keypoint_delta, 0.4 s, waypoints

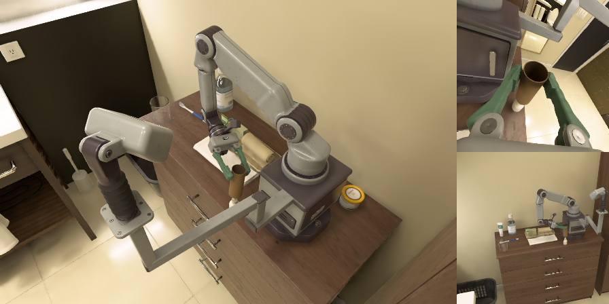R 25 657 543, 39 29 -87, -88 -15 -45, 40. Camera 832, 0 73 69, 100 0 0

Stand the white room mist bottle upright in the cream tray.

R605517605510495508522493505
